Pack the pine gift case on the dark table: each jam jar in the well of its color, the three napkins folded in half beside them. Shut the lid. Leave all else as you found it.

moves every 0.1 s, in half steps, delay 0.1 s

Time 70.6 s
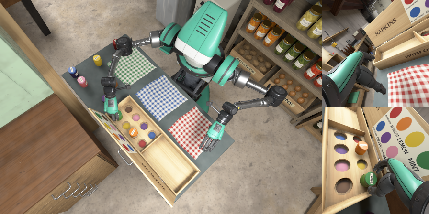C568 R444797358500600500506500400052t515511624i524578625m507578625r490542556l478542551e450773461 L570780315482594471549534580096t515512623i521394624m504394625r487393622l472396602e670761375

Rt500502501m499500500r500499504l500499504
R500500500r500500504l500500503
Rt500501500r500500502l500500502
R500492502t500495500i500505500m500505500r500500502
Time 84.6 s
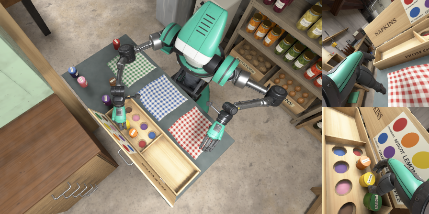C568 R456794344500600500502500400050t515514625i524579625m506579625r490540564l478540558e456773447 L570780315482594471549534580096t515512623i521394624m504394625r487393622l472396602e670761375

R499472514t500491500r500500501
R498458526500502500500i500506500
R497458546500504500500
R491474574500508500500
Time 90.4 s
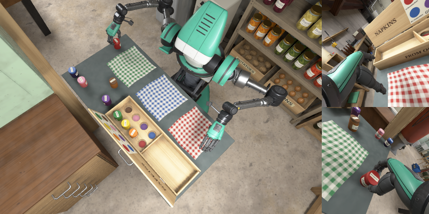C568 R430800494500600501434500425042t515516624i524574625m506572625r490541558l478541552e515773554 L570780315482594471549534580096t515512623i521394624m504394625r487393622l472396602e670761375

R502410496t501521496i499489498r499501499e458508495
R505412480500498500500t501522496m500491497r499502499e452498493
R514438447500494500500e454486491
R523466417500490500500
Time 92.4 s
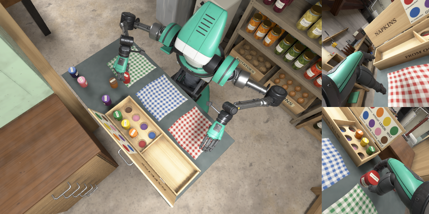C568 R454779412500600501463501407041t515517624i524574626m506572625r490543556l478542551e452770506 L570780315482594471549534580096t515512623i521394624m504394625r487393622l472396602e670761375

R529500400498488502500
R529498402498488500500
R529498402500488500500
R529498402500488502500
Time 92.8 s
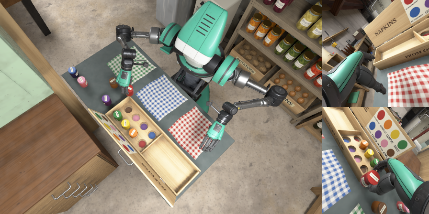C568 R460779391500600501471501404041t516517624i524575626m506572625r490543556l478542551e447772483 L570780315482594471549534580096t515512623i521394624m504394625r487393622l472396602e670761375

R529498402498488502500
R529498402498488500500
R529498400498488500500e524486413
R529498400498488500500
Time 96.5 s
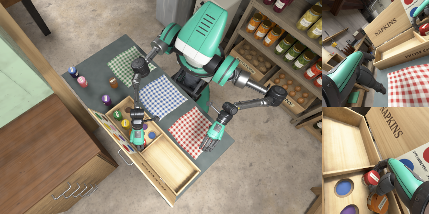C568 R482802316500600500501500400041t515517624i524574626m506572625r490543556l478542551e478771422 L570780315482594471549534580096t515512623i521394624m504394625r487393622l472396602e670761375

R500506502
R500506500
R500498500
hold
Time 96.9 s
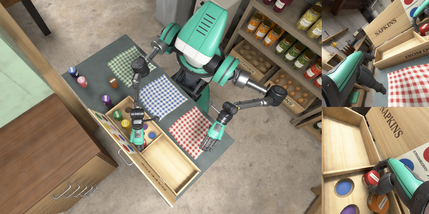C568 R482802316500600500501500400041t514517624i524574626m506572625r490543556l478542551e477772422 L570780315482594471549534580096t515512623i521394624m504394625r487393622l472396602e670761375

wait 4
R500500500t502515497i499492498m500494498
Rt500504500i500498500m500498500
Rt500499500i500501500m500501500
Rt500499500i500502500m500502500
Rt500499500i500502500m500502500
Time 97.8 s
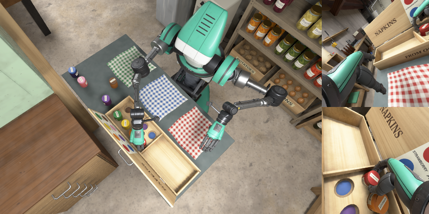C568 R482802316500600500501500400044t515515624i524575626m506573625r490543556l478542551e477772422 L570780315482594471549534580096t515512623i521394624m504394625r487393622l472396602e670761375

Rt500498500i500503500m500503500
Rt500497500i500503500m500504500
Rt500498500m500504500
Rt500500499m500504500
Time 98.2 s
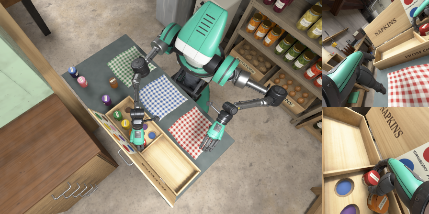C568 R482802316500600500501500400048t514513624i524578626m506574625r490543556l478542551e477772422 L570780315482594471549534580096t515512623i521394624m504394625r487393622l472396602e670761375

R500500502t500501500m500504500
R500500504
Rm500503500
hold
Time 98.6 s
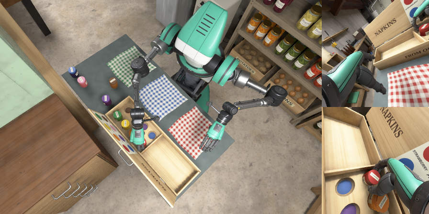C568 R482802316500600500501500400051t515513624i524579626m507578625r490543556l478542551e477772422 L570780315482594471549534580096t515512623i521394624m504394625r487393622l472396602e670761375

R498496500m499501500
R500492500
R500484500
R500476500m500500501
R500466502
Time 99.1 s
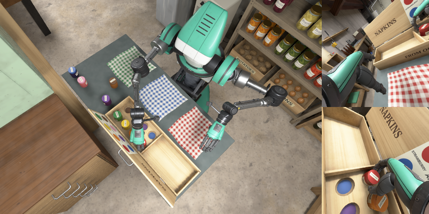C568 R482800316500600500501500400051t515513624i524580626m506578625r490543556l478542551e477771422 L570780315482594471549534580096t515512623i521394624m504394625r487393622l472396602e670761375

R502464502m500498500
R502478500t500501500m500500499r500498504l501498502
Rm500501500r500499504l500499503
Rt500502500r500498507l501498506
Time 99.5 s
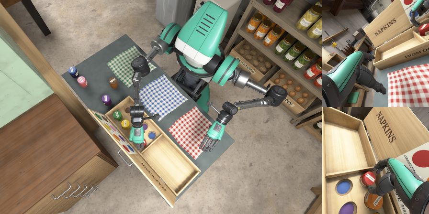C568 R482794316500600500501500400051t514513624i524580626m506578625r490543556l478542551e478768421 L570780315482594471549534580096t515512623i521394624m504394625r487393622l472396602e670761375

Ri500499500r500500504l500499504
R500496502t500497500i500503500m500504500r500500504
R500486506t500491500i500509500m500509500r500500502l500500502
R499474510t500490500i500510500m500510500r500500502
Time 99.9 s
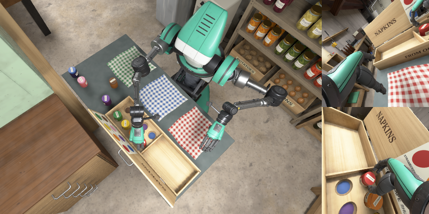C568 R482794316500600500501500400050t515514624i524579626m506579626r490541563l478540557e478768421 L570780315482594471549534580096t515512623i521394624m504394625r487393622l472396602e670761375

R495460522500502500500r500500502
R488454535500506500500l501500502
R468466556500514500500r500499501
R453484575500520500500r500499501
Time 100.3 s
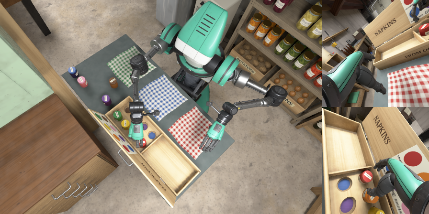C568 R481788319500600500500500400069t514505624i524589626m506589626r490541565l478540558e475766424 L570780315482594471549534580096t515512623i521394624m504394625r487393622l472396602e670761375

R444496585500522500500e431512576
R442498584500522500500
R442498584500522500500
R444498585502524498500
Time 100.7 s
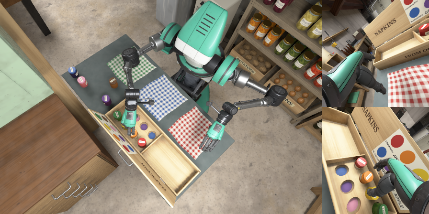C568 R469785337499600499483499401070t515504624i524589626m506589626r490540566l479539560e461768439 L570780315482594471549534580096t515512623i521394624m504394625r487393622l472396602e670761376

R444500585502524498500
R442498582502522500500
R442498584502522500500e471502576
R442498584500524500500e475498577
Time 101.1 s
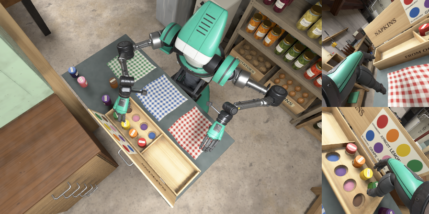C568 R457784355499600499467499406070t515504624i524589626m506589626r490540566l479539560e452771454 L570780315482594471549534580096t515512623i521394624m504394625r487393622l472396602e670761375

R442498582500524500500e481502575
R441498580502522498500e487502571
R435498576502520498500e492500568
R429500572502518500500
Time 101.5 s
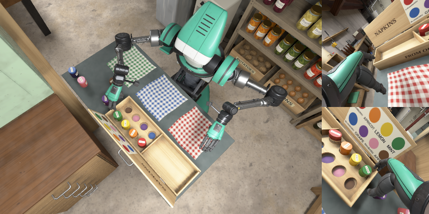C568 R446784370499600499453499412070t515504624i524589626m506589626r490540566l479539560e448771471 L570780315482594471549534580096t515512623i521394624m504394625r487393622l472396602e670761375

R423500567502516500500
R422500563500514500500
R420500561500514500500
R418502559500514500500
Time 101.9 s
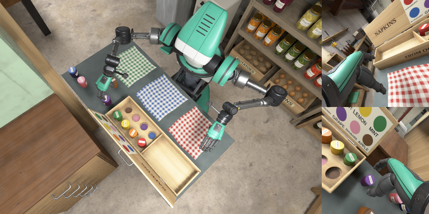C568 R429784386500600500441500419070t515504624i524589626m506589626r490540566l479539560e447772483 L570780315482594471549534580096t515512623i521394624m504394625r487393622l472396602e670761375

R418500559500514500500
R418500561500514500500e505492538
R420500561500514502500
R420500561500514502500
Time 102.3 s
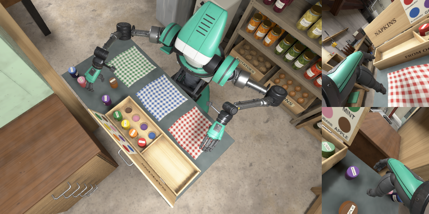C568 R411785399500600500433500426070t515504624i524589626m506589626r490540566l479539560e448771492 L570780315482594471549534580096t515512623i521394624m504394625r487393622l472396602e670761375

R420502561502514500500
R420502559500514500500
R420502559500514500500
R420500561500514502500
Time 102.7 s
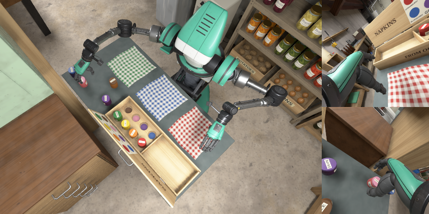C568 R394785412500600500426500433070t515504624i524589626m506589626r490540566l479539560e449771496 L570780315482594471549534580096t515512623i521394624m504394625r487393622l472396602e670761375

R420500561500514502500
R420502561500514500500
R420502559500514500500
R426512555502514502500
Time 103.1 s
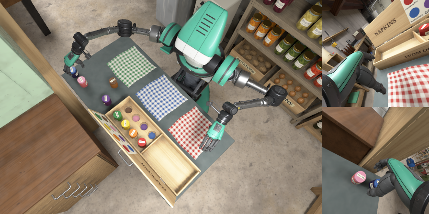C568 R376785424500600500419500441070t515504624i524589626m506589626r490540566l479539560e449770495 L570780315482594471549534580096t515512623i521394624m504394625r487393622l472396602e670761375

R443542542502510502500e500498500
R464568526500506502500e501508514
R483570513500504502500e503518518
R496560504
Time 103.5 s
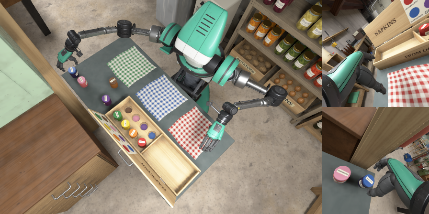C568 R364793433500600500415500447070t515504624i524589626m506589626r490540566l479539560e448771494 L570780315482594471549534580096t515512623i521394624m504394625r487393622l472396602e670761375

R500542500
R500524500
R500510500
hold
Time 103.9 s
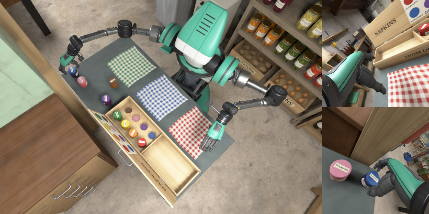C568 R363803434499600500415500448070t515504624i524589626m506589626r490540566l479539560e449774497 L570780315482594471549534580096t515512623i521394624m504394625r487393622l472396602e670761375

hold
Ri500501500
Rt500506500i500495500m500494500
Rt500512500i500490500m500488500
Rt500512500i500490500m500488500
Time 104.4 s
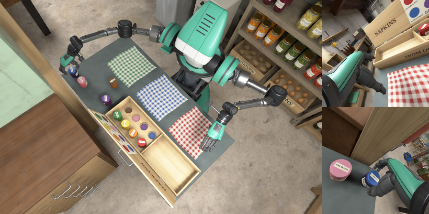C568 R363803434499600500415500448065t515507624i524587626m506587626r490540566l479539560e449774497 L570780315482594471549534580096t515512623i521394624m504394625r487393622l472396602e670761375

Rt500511500i500489500m500488500
Rt500510500i500489500m500494500
Rt500497500i500494500m500494500
Rt501500499i499499499m500498499
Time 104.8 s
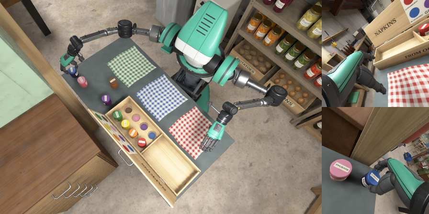C568 R363803434499600500415500448044t514516625i524575626m506575626r490540566l479539560e449774497 L570780315482594471549534580096t515512623i521394624m504394625r487393622l472396602e670761375

Rt501508499i499496499m500495499r500500498l500500499
Rt502519497i499494499m500494498r500500497l500500497
Rt502522496i499491498m500492497
Rr500500497
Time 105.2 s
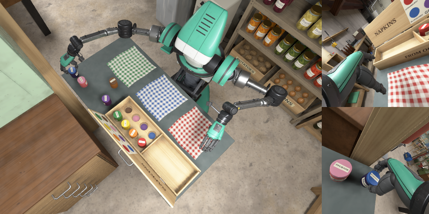C568 R363803434499600500415500448042t515517624i524575626m506573625r490540564l479540558e449774497 L570780315482594471549534580096t515512623i521394624m504394625r487393622l472396602e670761375

Rt501521496i499488498m500489497r500500497l501501498
Rl501501498
Rr500500497l501501498
Rl500500498
R502492500i499489498r500501497l500500498
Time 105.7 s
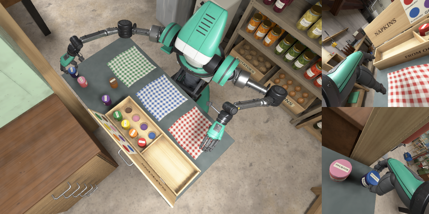C568 R363803434499600500415500448041t515517624i524574626m506573625r490540561l479540555e449774497 L570780315482594471549534580096t515512623i521394624m504394625r487393622l472396602e670761375

R502480500
R500460500r500501498l500501498
R500440500
R502422500
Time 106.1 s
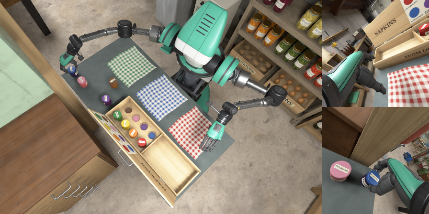C568 R363799434499600500415500448041t515517624i525574626m506573625r490541558l478541553e449773496 L570780315482594471549534580096t515512623i521394624m504394625r487393622l472396602e670761375

R506406498r500501499l500501499
R525416486500496500500
R554444467500490500500
R575472453500488500500r499501499
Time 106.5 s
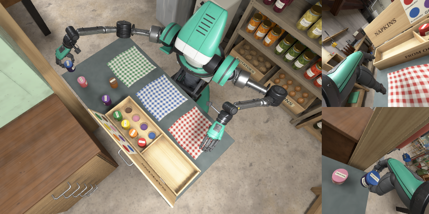C568 R365782433499600500415499447041t515517624i525574626m506573625r490542557l478542551e448768491 L570780315482594471549534580096t515512623i521394624m504394625r487393622l472396602e670761375

R584488449500486500500e504506526
R588498448500486498500e504502524
R590500448500486498500
R590498446500486498500
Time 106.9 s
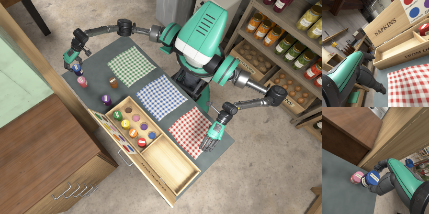C568 R382779422499600500421499439041t515517624i525574626m506573625r490543556l478542551e449769496 L570780315482594471549534580096t515512623i521394624m504394625r487393622l472396602e670761375

R588498446500486498500
R588500446500484498500
R588500446500484500500
R588498446500486500500
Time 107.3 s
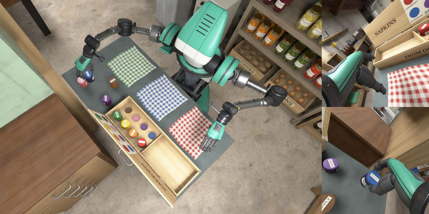C568 R401779411499600500428500431041t515517624i525574626m506573625r489543556l478542551e449770496 L570780315482594471549534580096t515512623i521394624m504394625r487393622l472396602e670761375

R588498446500486498500e497498484
R588498446498486498500
R588498448498486498500
R588498446500484498500
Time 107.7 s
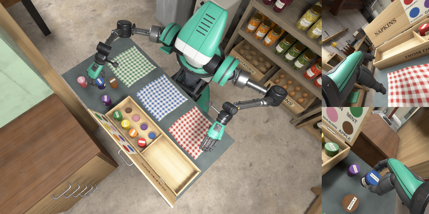C568 R419779400499600500435500424041t515517624i525574626m506573625r489543556l478542551e448770493 L570780315482594471549534580096t515512623i521394624m504394625r487393622l472396602e670761375

R586498444500484500500
R582498439500484500500
R578498435500484500500e498496442
R575498431500484498500e500492436
